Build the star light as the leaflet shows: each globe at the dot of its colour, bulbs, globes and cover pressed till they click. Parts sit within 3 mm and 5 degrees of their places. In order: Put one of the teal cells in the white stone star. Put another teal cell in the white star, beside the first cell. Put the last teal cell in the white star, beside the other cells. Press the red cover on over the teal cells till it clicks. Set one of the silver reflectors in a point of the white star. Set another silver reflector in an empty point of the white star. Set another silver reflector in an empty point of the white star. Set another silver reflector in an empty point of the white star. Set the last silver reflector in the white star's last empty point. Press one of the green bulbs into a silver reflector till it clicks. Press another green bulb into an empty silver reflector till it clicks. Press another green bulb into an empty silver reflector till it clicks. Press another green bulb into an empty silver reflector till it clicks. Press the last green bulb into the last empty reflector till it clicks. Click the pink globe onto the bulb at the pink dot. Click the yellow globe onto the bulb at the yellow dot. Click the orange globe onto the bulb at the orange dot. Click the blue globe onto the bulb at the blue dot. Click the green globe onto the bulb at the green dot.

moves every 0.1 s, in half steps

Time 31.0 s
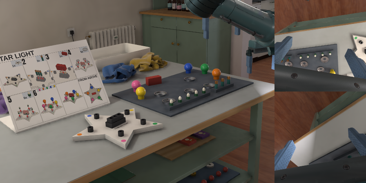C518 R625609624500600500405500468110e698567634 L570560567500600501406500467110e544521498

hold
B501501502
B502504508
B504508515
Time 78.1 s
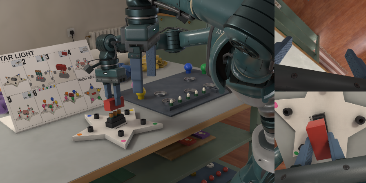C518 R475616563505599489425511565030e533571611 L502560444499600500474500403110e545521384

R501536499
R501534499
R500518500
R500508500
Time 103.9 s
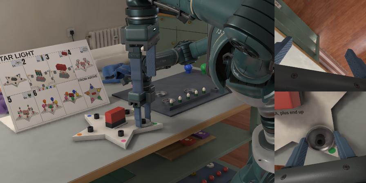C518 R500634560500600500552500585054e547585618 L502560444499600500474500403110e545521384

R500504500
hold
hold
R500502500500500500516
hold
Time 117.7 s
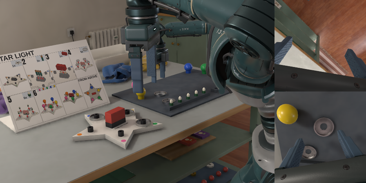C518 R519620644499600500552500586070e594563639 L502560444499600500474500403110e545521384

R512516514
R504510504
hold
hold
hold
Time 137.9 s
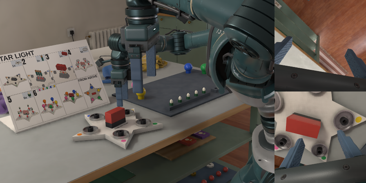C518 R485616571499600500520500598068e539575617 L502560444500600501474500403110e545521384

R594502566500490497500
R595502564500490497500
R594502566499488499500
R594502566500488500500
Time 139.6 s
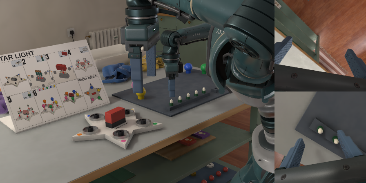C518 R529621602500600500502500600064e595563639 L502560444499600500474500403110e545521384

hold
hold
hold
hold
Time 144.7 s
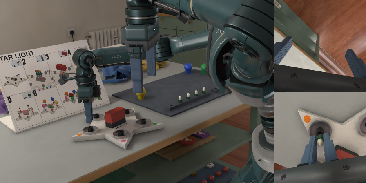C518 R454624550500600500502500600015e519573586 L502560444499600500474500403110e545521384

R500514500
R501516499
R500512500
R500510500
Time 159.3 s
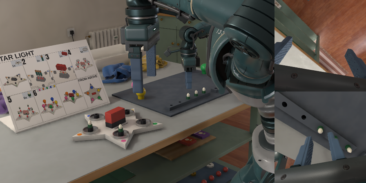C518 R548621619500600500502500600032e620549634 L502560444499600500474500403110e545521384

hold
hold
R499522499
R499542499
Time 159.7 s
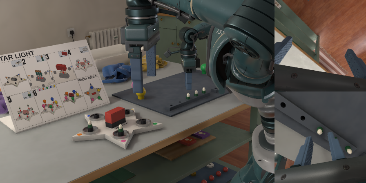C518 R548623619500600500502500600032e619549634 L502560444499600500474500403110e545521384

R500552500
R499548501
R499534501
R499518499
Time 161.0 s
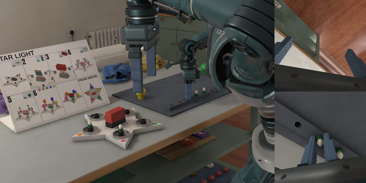C518 R548634619500600500502500600015e615551636 L502560444499600500474500403110e545521384

hold
R500496500
R500476500
R497452500
R487430494
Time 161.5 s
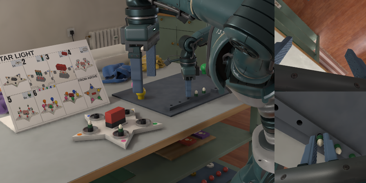C518 R548629619500600500502500600015e617550635 L502560444499600500474500403110e545521384

R471418487
R444430476
R417454463
R400478456e381550525
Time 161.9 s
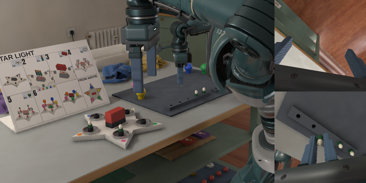C518 R537614614500600500502500600015e608555638 L502560444499600500474500403110e545521384

R396492454e375542514
R393500455e373536501
R394502453e375530490
R394500453e383526481
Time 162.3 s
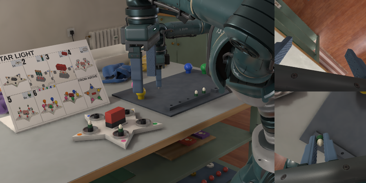C518 R514614604500600500502500600015e580563639 L502560444499600500475500403110e545521384

R396500454
R394500453
R394500453501500501500
R394500453
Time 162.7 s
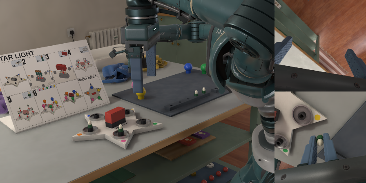C518 R495614596501600500502500600015e556567631 L502560444499600500474500403110e545521384

R394500456
R394500456
R396504454
R401516457
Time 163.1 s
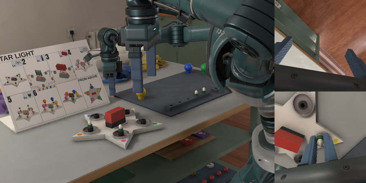C518 R470614585501600500502500600015e536567616 L502560444499600500474500403110e545521384

R412530464
R441540476
R471542490
R490534499
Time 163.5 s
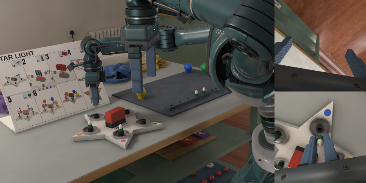C518 R456621579500600501502499600015e527568604 L502560444499600500474500403110e545521384

R496522502
R499514501
R500510500
hold
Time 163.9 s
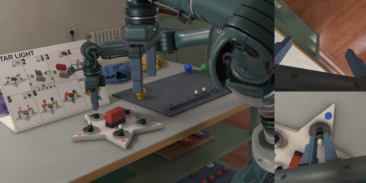C518 R456624579500600501502499600015e527570603 L502560444499600500474500403110e545521384

hold
hold
R501506501
R503512500
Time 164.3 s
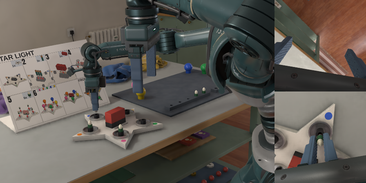C518 R456625579500600501502499600015e527570603 L502560444499600500474500403110e545521384

R501514499
R500512500
R500512500
R500512500
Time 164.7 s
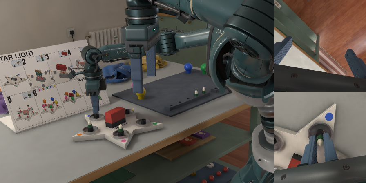C518 R456628579500600501502499600015e527571603 L502560444499600500474500403110e545521384

R500512500
R500512500
R500516500
R500518500
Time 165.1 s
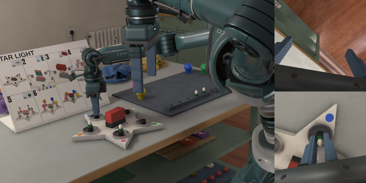C518 R456630579500600501502499600015e527572603 L502560444499600500474500403110e545521384

R500524500
R500526500
R500518500
R500510500
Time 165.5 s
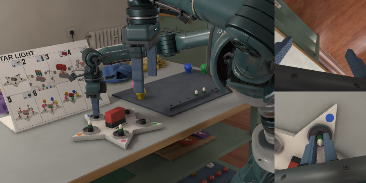C518 R456630579500600501502499600015e527572602 L503560444499600500474500403110e545521384

R500502500
R500494500
hold
hold
hold
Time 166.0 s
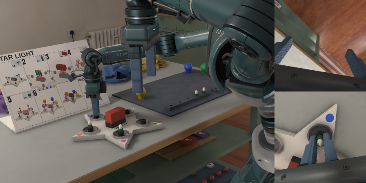C518 R456630579500600501502499600015e527572603 L502560444500600500474500403110e545521384

R500494500500500500517
hold
hold
hold
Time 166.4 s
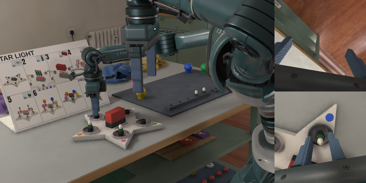C518 R456629579500600501502499600032e527572603 L502560444499600500474500403110e545521384

R501490501
R501470501
R512452505
R530444514
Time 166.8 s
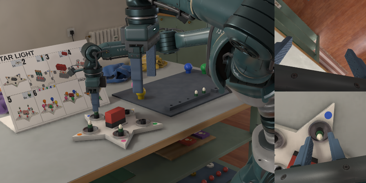C518 R457624579500600501502499600032e528570604 L502560444499600500474500403110e545521384

R557452527
R580472540
R594488545
R599498546
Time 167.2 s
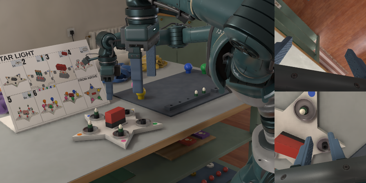C518 R472616586499600501502499600032e540568619 L502560444500600501474500403110e545521384

R600502547
R600502547
R600502547
R600500547
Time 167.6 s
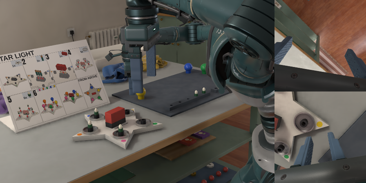C518 R493616596499600501502499600032e559568632 L502560444500600501474500403110e545521384

R599502546
R599502546499500499500
R599502549
R599500549
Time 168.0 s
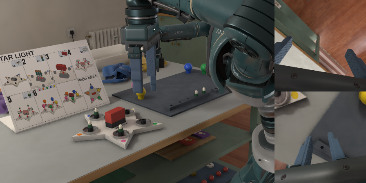C518 R514617606499600501502499600032e582564639 L502560444500600501474500403110e545521384

R599500546
R599500546
R597500547
R597500547
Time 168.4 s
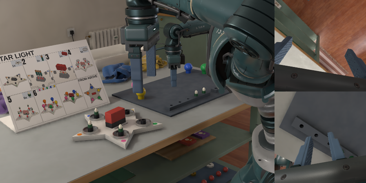C518 R535617616499600501502500600032e607555638 L502560444499600501474500403110e545521384

R594504545
R590508543e594460461
R575514536
R551520524
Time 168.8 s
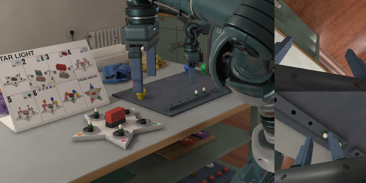C518 R554618625499600500502500600032e627546630 L502560444499600500475500403110e544521383

R529522513
R512516508
R503508503
R500504500
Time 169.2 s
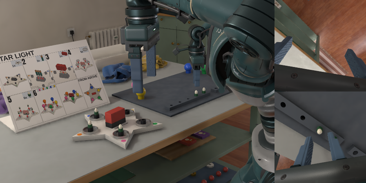C518 R558622627500600500502500600032e629544629 L502560444499600500474500403110e544521383

hold
hold
hold
R500520500
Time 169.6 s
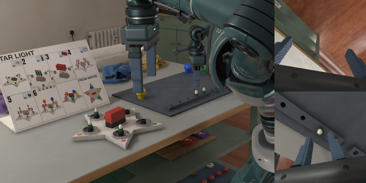C518 R558622627500600500502500600032e629544629 L502560444499600500474500403110e545521383

R499540499
R499552499
R500548500
R501534499
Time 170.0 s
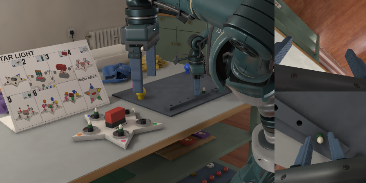C518 R558632627500600500502500600032e626545631 L502560444499600500474500403110e545521383

R500518500
hold
R500502500
hold
hold
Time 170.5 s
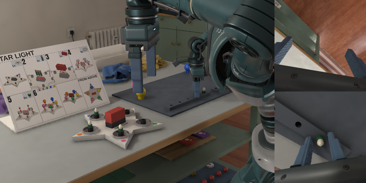C518 R558634627500600500502500600032e625546632 L502560444499600500474500403110e545521383

R500500500499500499468
hold
hold
hold
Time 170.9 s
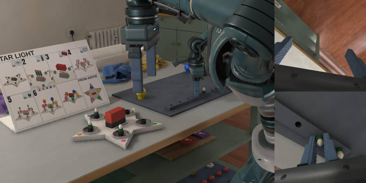C518 R558634627500600500502500600015e624546632 L502560444499600500474500403110e545521383

hold
hold
R500496500
R500476500
R499452499
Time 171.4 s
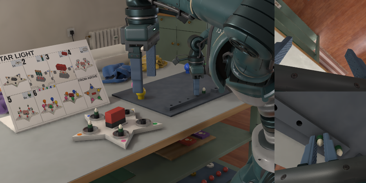C518 R557630627500600500502500600015e625546631 L502560444499600500474500403110e545521383

R491428489
R480418477
R461430454500500500500
R441454434
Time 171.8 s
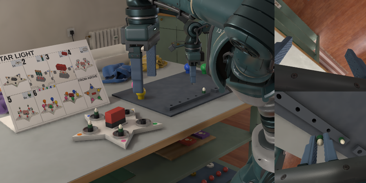C518 R552615619500600500502500600015e626545631 L502560444499600500474500403110e544521383

R428478419
R425492413500500500500
R426500412
R426500412
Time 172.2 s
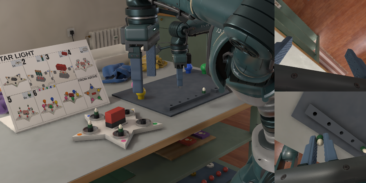C518 R536613601500600501502499600015e604556639 L502560444499600500474500403110e544521383

R425500413
R425500413e361540490
R423500412e361532477
R425500413e368528464
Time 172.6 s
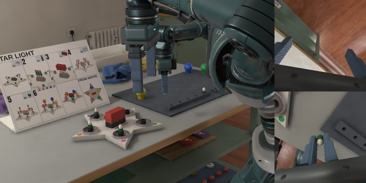C518 R519613583500600501502499600015e575565637 L502560444499600500474500403110e545521384

R426500412e376528453
R428504413501500501500
R431516419
R438530428
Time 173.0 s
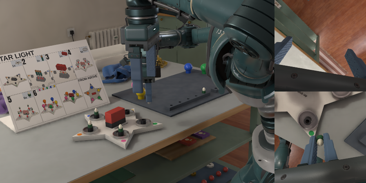C518 R504616565500600502502498600015e550570626 L502560444499600500474500403110e545521384

R459540453
R479540476
R494534492
R499522499
